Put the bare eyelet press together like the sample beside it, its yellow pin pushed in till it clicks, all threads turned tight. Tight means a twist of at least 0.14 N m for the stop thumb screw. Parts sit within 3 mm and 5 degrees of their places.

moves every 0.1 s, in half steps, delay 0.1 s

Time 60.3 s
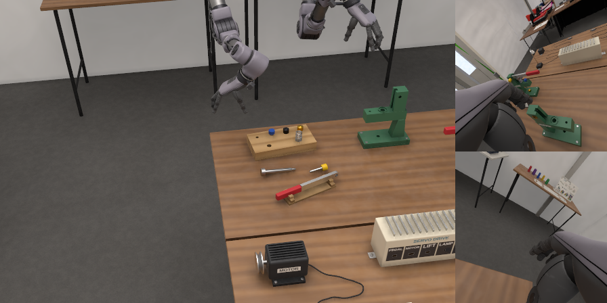C538 R496784677501600498402502518096t515488623i526605624m505606625r484606622l460602603e494740752 L618732704500600496426503567096t515512623i526395624m505394625r484394622l460398603e579746768

hold
Lm500502500
Lm500519499r501511501l500502501
Lm500544485r504542494l505524507
Lm500554462r505562467l511553495
Li500501500m500539457r503548448l512559467
Lm500516471r501520459l507536454
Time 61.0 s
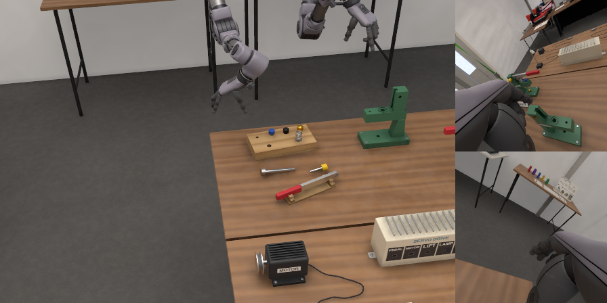C538 R496784677501600498402502518096t515488623i526605624m505606625r484606622l460602603e494740752 L618732704500600496426503567075t515512623i526395624m505448598r489451601l470442605e579746768

Lm500504488r500503478l501509467
Li500499500m500501494r500500492l499498486
Lm500500495l500499494
B500497496
B499490485
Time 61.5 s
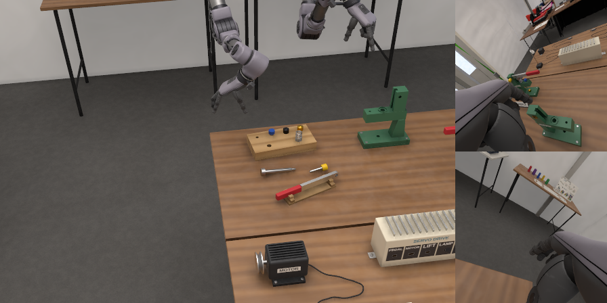C538 R496784677501600498402502518096t515488623i526605624m505606625r484606622l460602603e494740752 L618732703500600496426503567072t515512623i526395624m505457575r489460567l473462561e579746768

B498481470
B497471456
B496463444
B495457435
B494453427
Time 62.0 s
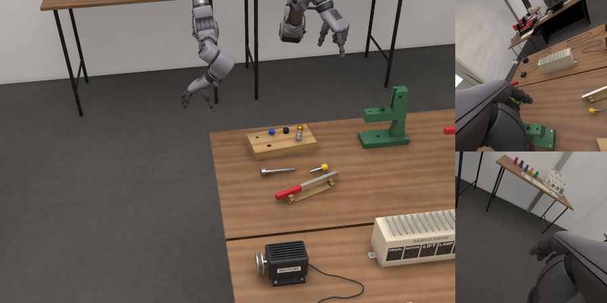C538 R461784684501600498405502532096t515488623i526605624m505606625r484606622l460602603e473740757 L585731692500600496436503577071t515512623i526395625m505456574r489460567l473463560e560746762

B494452426
B494452427
B494455430
B495459437
B496466447
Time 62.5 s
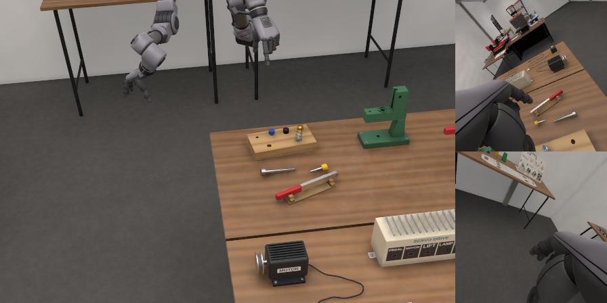C538 R399784709500600497417502556096t515488623i526605624m505606625r484606622l460602603e431740776 L521732684499600496459503591071t515512623i526395625m505456574r489460567l473463560e516746758

B497475461
B498484475
hold
hold
hold
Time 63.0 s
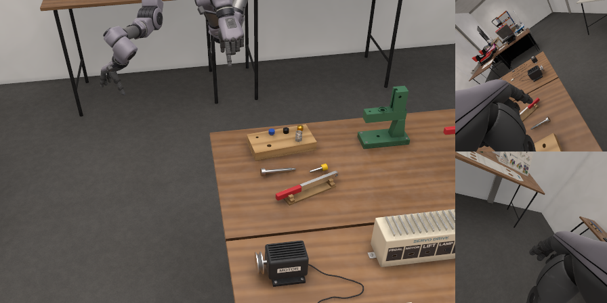C538 R377784723500600497423502564096t515488623i526605624m505606625r484606622l460602603e413740789 L496732686498600496469503595071t515512623i526395625m505456574r489460567l473463560e495746761

hold
hold
hold
hold
R484476486493500505500 L512520498500494500500t500498501i500502501
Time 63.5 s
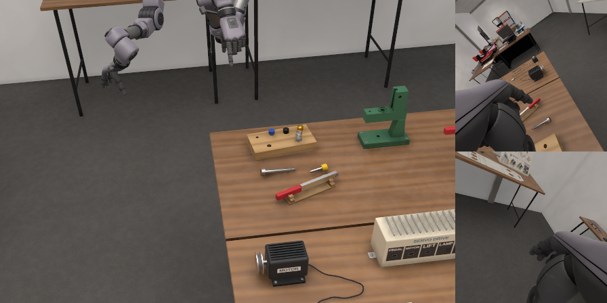C538 R378784723500600497423502564096t515488623i526605624m505606625r484606622l460602603e413740789 L497732685498600496468503595071t515512623i526395625m505456574r489460567l473463560e495746760

R464450473485500508500 L523544495502486500500t500495501i499505501
R450426465479502511500 L539574492502476498500t500492501i499508501
R444414462478502515500 L553596490502470498500t500490501i499509500
R438398460474502518500 L564612493501466496500t500489501i499509500
R436384459470500518500 L568618494499464496500i499510500
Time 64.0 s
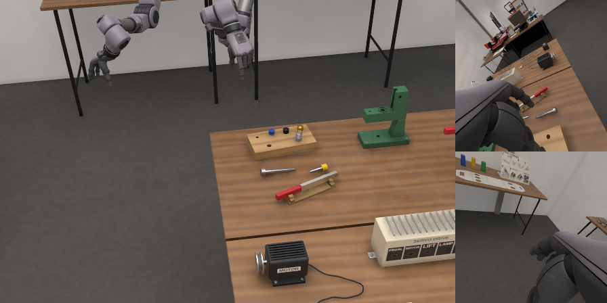C538 R366767714490598482423504564096t515488623i526605624m505606625r484606622l460602603e409736787 L506749684500600498451502587057t515503625i525406626m505456574r489460567l473463560e504753765

R434376463471500520500 L564616497500464498500i499510500
R435372469471502522500 L567614501500464498500t500498498i499510500
R440366474469502521500 L571616502497466496500t500495499i499510500
R445366482471502520500 L570614506497468496500t500491500i500505500
R452378491475502520500 L562600509498470498500t500490500i500505500
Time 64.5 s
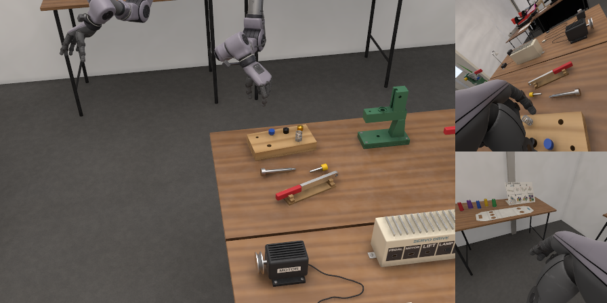C538 R349733705473586456423508563096t515488623i526605624m505606625r484606622l460602603e401727782 L525780683503600498426504567039t515493624i523422626m505456574r489460567l473463560e521761775

R457384494475502520500 L556588508496474499500t500490500i500504500
R467404497478502515500 L541564506496482499500t500498500i500506499r500500499
R474420500484502512500 L529546506498486498500t501478496i498525493m500500498r500500497l500500498
R486456500491500507500 L514522502t500501500i500500501m500500501r500500499l500499500
R496486501 Lt500501500i501492502m500500501r500500501
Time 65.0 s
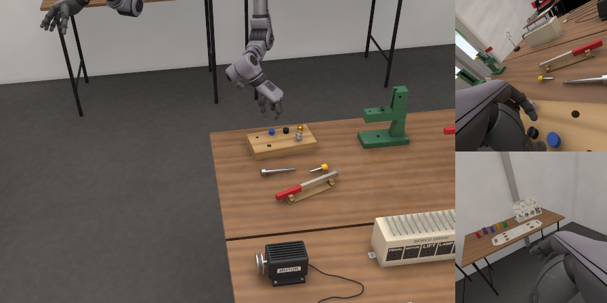C538 R339706703461572442423509563096t515488623i526605624m505606625r484606622l460602603e395719780 L536799685505600496415506552011t516474623i522440623m505456573r489460565l473463559e530763779

Ll500500501
hold
hold
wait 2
R502502498
hold
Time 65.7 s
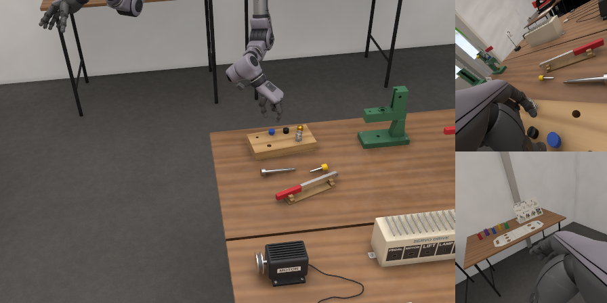C538 R339706703461571442423509563096t515488623i526605624m505606625r484606622l460602603e395719780 L536799685505600496415506552024t515481624i523426626m505456574r489460566l473462560e530763779

R500500500
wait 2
L500506500
L500514500
L500522500
L500526500
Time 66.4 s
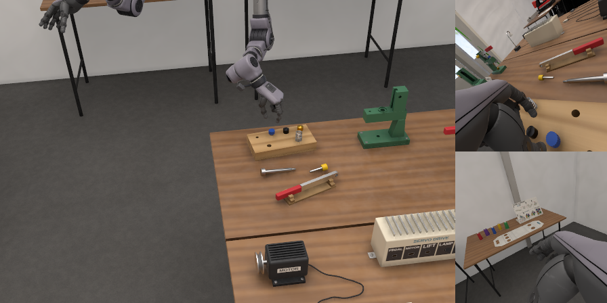C538 R339706703461571442422509563096t515488623i526605624m505606625r484606622l460602603e395719780 L536800685505600496415506552024t515481624i523426626m505456574r489460566l473462560e530763780

L500528500
L500528500
L500530500500500502500
L500530500t500498500i500503500
L500528500t500495500i500506499
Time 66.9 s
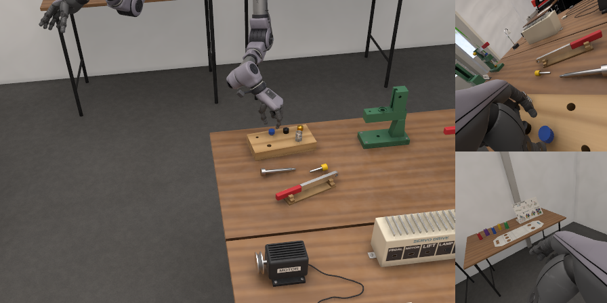C538 R339706703461571442423509563096t515488623i526605624m505606625r484606622l460602603e395719780 L536808685504600497415506552024t515481624i523426626m505456574r489460566l473462560e530764780

L500526500t499492500i499509499
L500522500t500490500i499510500
L500518500t500501500i500501500
L500512500t501494499i500506499m500500499r500500499l500500499
L498508500t501488497i499512496m500500497r500500497l500500497
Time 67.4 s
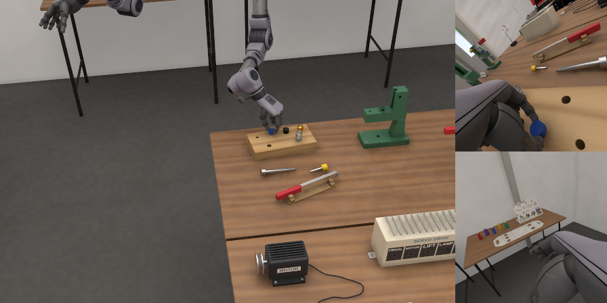C538 R339706703461571442423509563096t515488623i526605624m505606625r484606622l460602603e395719780 L536814685504600497415505552012t515473624i522435626m505456574r489460566l473462560e529764780

Lt502482495i499517494
Li499517494m500500497r500500497l500500497
R500500500 L500502500t502484495m500500497r500500497
Li499517494m500500497r500500497l500500498
Lm500500497r500500497l500500498
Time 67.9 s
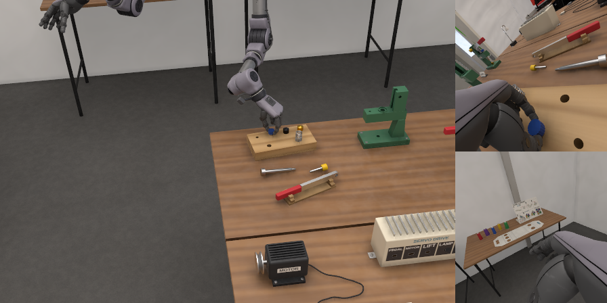C538 R339706703461571442423509563096t515488623i526605624m505606625r484606622l460602603e395719780 L536815685504600496415505552008t514470624i522437625m505456570r489460562l473462556e529764780

L500496502t504484496m500500497r500499497l500499498
L500488502
L500476502m500500497r500499498l500499498
L499464506500498498500
L499446522504496497500
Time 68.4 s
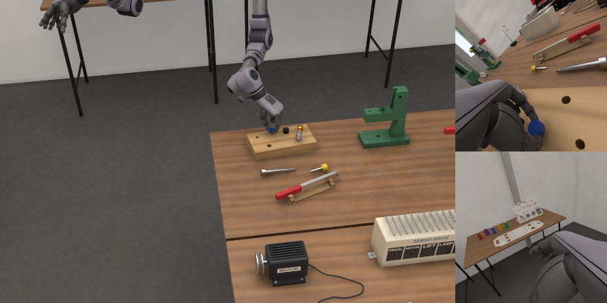C538 R339706703461571442423509563096t515488623i526605624m505606625r484606622l460602603e395719780 L536812685504600496415505552008t514470624i522437625m505456566r488459558l473461553e529764780

L497430539505496495500t504484495m500499498r500499499l500499499
L497428547505496495500
L496436545505494495500
L499452535506496497500
L499466522
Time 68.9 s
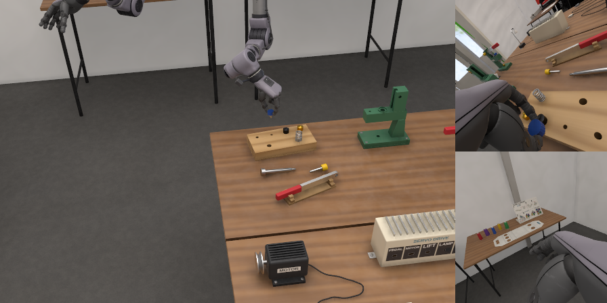C538 R339706703461571442422509563096t515488623i526605624m505606625r484606622l460602603e395719780 L536796694508600500413507549009t514470624i522437625m505455563r488458556l472460551e529765785

L500480512502498500500
hold
hold
hold
B500501501
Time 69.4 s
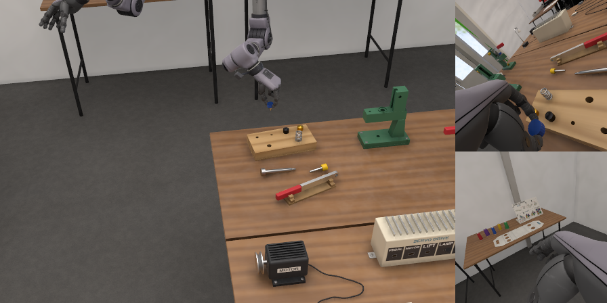C538 R339706703461571442423509563096t515488623i526605624m505606625r484606622l460602603e395719780 L536791698508600502412506548009t514470624i522437625m505455563r488458556l472460551e529765786

B504503508
B510509521
B516515536
B522521550
B527526561
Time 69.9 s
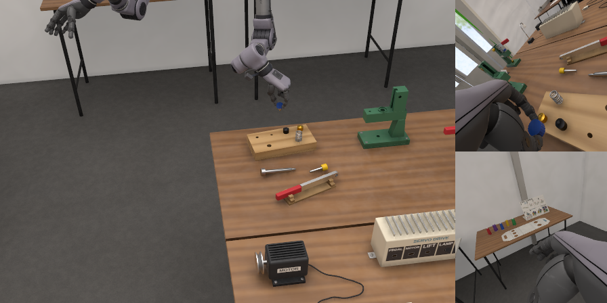C538 R352706687466571439418509556096t515488623i526605624m505606625r484606622l460602603e400719770 L548791696508600502409506541009t514470624i522437625m505455563r488458556l472460551e534765784

B531529569
B533531573
B533531573
L500502502502500500500 B532531572
B529529567
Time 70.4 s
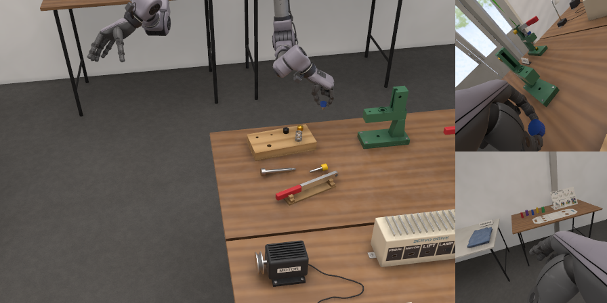C538 R405706638482571432406509534096t515488623i526605624m505606625r484606622l460602603e429719732 L592791697507600504402506516009t514470624i522437625m505455563r488458556l472460551e555765779

B525525558
B520519545
L494502503 B514513532
B507506517
hold
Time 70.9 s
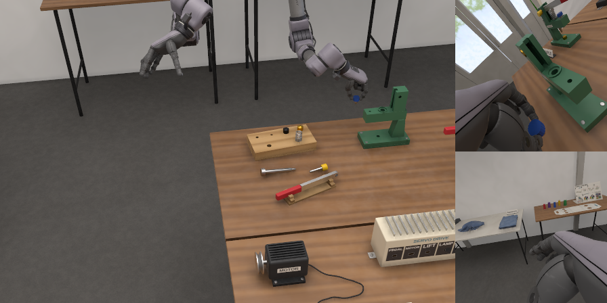C538 R447706613494571430402509517096t515488623i526605624m505606625r484606622l460602603e457719708 L622791705506600506400506499009t514470624i522437625m505455563r488458556l472460551e572765778

hold
Lt505483495r500499499
hold
hold
hold
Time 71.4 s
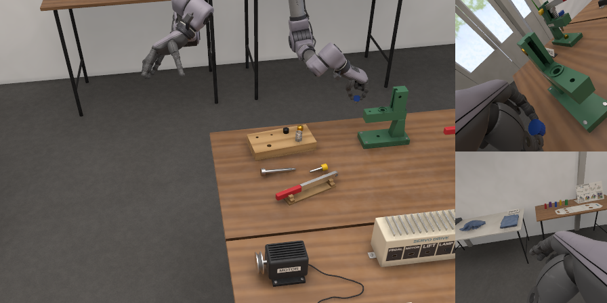C538 R447706614495571430402509517096t515488623i526605624m505606625r484606622l460602603e458719708 L621791705506600506400506499009t516470624i522437625m505455563r488457555l472460551e572765779

L506494483498500500500
L511484464496502501500
L519462447496502501500
L525444436496502501500
L528440425494504499500
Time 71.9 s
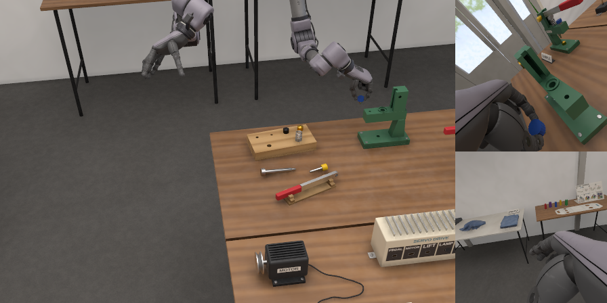C538 R447706614495571430402509517096t515488623i526605624m505606625r484606622l460602603e458719708 L624786697506600504400506499009t516470624i522437625m505455563r488457555l472460551e574763772

L527448421494504499500
L518486439496502501500
L510520460496502501500
L502534484
L499524496
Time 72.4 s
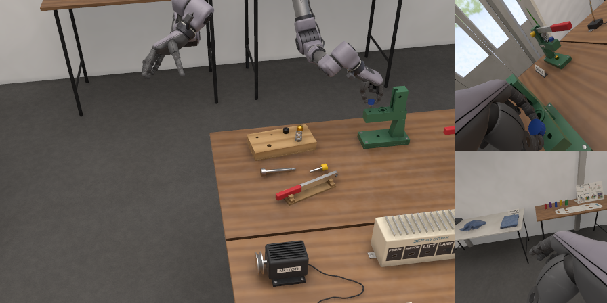C538 R447706613495571430402509517096t515488623i526605624m505606625r484606622l460602603e458719708 L629781681506600500400506502009t516470624i522437625m505455563r488457555l472460551e578757757

L500512500
hold
Lt502483495
hold
L500500500
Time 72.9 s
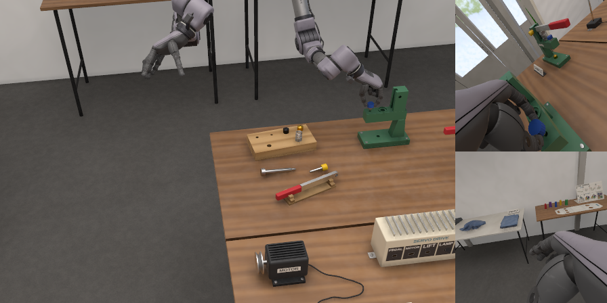C538 R447706614495571430402509517096t515488623i526605624m505606625r484606622l460602603e458719708 L629784681506600499400506502009t515470624i522437625m505455563r488457555l472460551e577757758

L502502500503500504500
L502504500503500506500
L502504500
L500506500
L498506500
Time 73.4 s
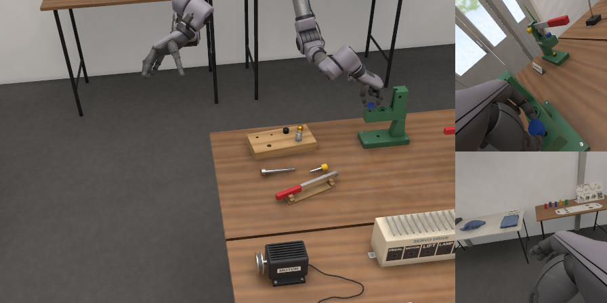C538 R447706613495571430402509517096t515488623i526605624m505606625r484606622l460602603e458719708 L629784681503600500400503502009t515470624i522437625m505455563r488457555l472460551e578756757

L500506500
L500506500
hold
L500504500
L500500500
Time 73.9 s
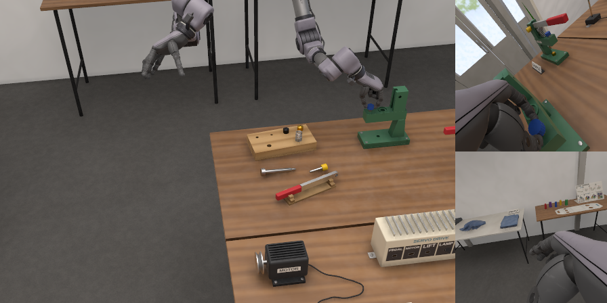C538 R447706613495571430402509517096t515488623i526605624m505606625r484606622l460602603e458719708 L629786681503600500400503502009t515470624i522437625m505455563r488457555l472460551e578757758

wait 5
L498500502
L498500502500508500500
L500500502500548500500
L502500502502592500500
L504500501500616500500
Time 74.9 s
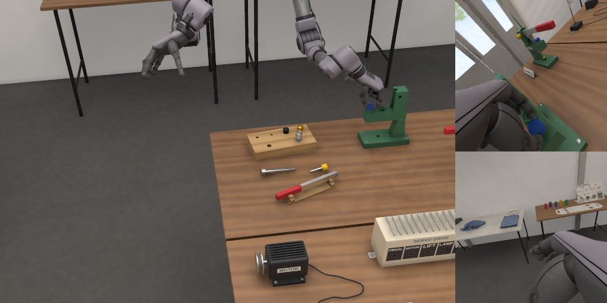C538 R447706613495571430402509517096t515488623i526605624m505606625r484606622l460602603e458719708 L629786681503600500403503525008t515469624i522436625m505455563r488457555l472460551e579758761

L504500499500620500500
L502500500500620500500
L502500500500622502500
L502500500500622502500
L502500500498620502500
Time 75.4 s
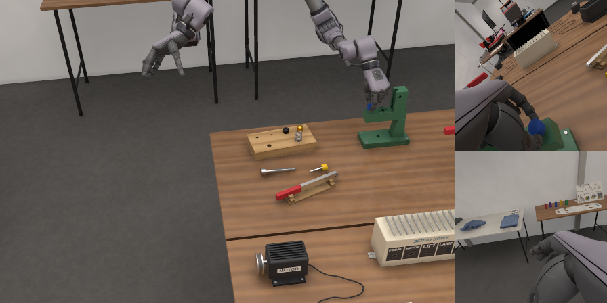C538 R447706613495571430402509517096t515488623i526605624m505606625r484606622l460602603e458719708 L630786680502600498477502597008t515469624i522436625m505455563r488457555l472460551e601756781

L500500500500620502500
L500500500500614502500t503489497i499514496
L500498500499572504500t501496499i499505499
L500500502499522504500t500501500i500500499
L501502504502456502500i500500499
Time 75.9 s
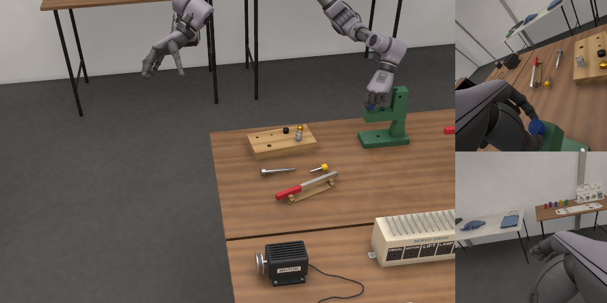C538 R447706613495571430402509517096t515488623i526605624m505606625r484606622l460602603e458719708 L630786680499600497559503581009t515470624i522435626m505455563r488457555l472460551e616744774

L501502504504406499500t500501500i500500499
L497500505502384500500t500501500i500501500
L498500502500380500500t500503500i500499500
L500498502500380500500t500507500i500495500m500501503r500501503l500501502
L498498502502380500500m500501507r500501505l500501504
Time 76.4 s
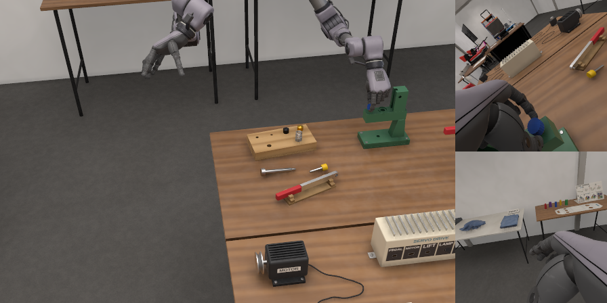C538 R447706614495571430402509517096t515488623i526605624m505606625r484606622l460602603e458719708 L630786681500600499477501597013t515472624i522432625m505455563r488457555l472460551e607753782

L496498503502376500500t500505500i500497500m500502507r500501505l500501505
L496500501502378500500t500498500i500502500m500500508r500502508l500501506
L496500499502380498500t500493500i499506500
L496498499502386498500t500490500i499509500
L496496499502426498500t500496500i499510500
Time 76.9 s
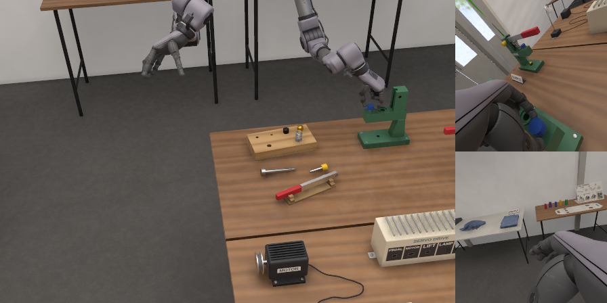C538 R447706614495571430402509517096t515488623i526605624m505606625r484606622l460602603e458719708 L630786681499600499403499525013t515473624i522432626m505457574r489460566l473462559e583759766

L498498498502478498500i500502500
L502500500502542500500t502495499i500506498m500500499r500500499
L502502500502592500500t502487496i499512495m500500497r500500497l500500498
L504500501500616500500t502482494i498518493
L504500499500620500500m500500497r500500497l500500497
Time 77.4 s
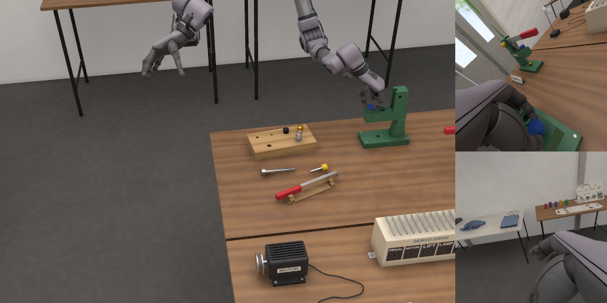C538 R447706613495571430402509517096t515488623i526605624m505606625r484606622l460602603e458719708 L630786681500600501410500544008t515469624i522436625m505456572r489460564l473462558e583759765

L504500499500622500500m500500497r500500497
L502498500498620500500m500500497l500500498
L502498498498622502500m500500497r500500497l500500498
L502500498500622502500
L502498498500620502500i499518493m500500497r500499497l500499498
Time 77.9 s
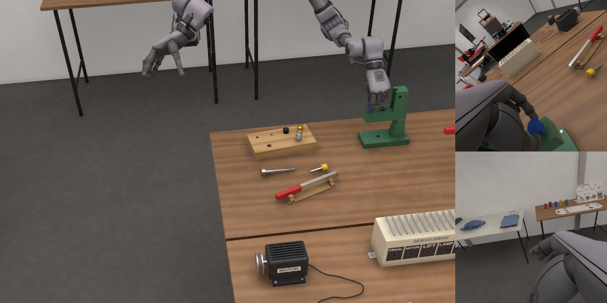C538 R447706614495571430402509517096t515488623i526605624m505606625r484606622l460602603e458719708 L630786680501600501499499600007t514468623i522435625m505456567r489459560l473462555e607753781

L500498498500610502500t502488497i499514496
L500498498498574502500t501496499i500505499m500500501r500500501l500501500
L500498500498524502500t501500500i500499500l500501501
L501500504500458502500t500500499
L503500504502408502500i500499500
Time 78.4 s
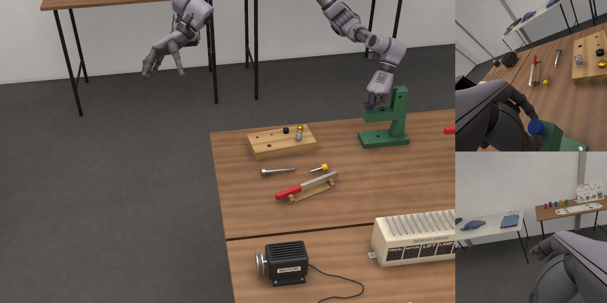C538 R447706613495571430402509517096t515488623i526605624m505606625r484606622l460602603e458719708 L630786680501600500555500583010t514470624i522434626m505456567r488459559l473462554e615744772

L499500504500384500500t500501500
L499500504498380500500t500503501i500498500
L498500502498382498500t500507501i500496500m500500502r500501502l500500502
L498500502500380498500t501506501i501495500m500500504r500501504l500500503
L496500501500378498500t501505500i500498500m500500505r500500505l500500504
